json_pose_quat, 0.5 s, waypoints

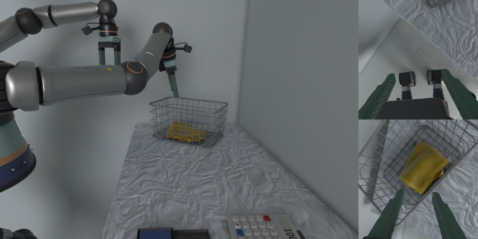R 654 -170 212, 37 6 -93, -57 -77 -28, 48. L 474 -5 271, 0 0 -100, 0 -100 0, 80. Camera -75 -805 361, 74 62 -26, 65 -76 3
{"right": {"position": [0.654, -0.170, 0.212], "rotation": [0.091, -0.926, 0.326, -0.169], "gripper": 0.048}, "left": {"position": [0.474, -0.005, 0.271], "rotation": [0.000, 1.000, 0.001, 0.000], "gripper": 0.080}}

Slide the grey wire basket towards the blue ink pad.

{"right": {"position": [0.641, -0.175, 0.199], "rotation": [0.108, -0.802, 0.573, -0.128], "gripper": 0.041}}
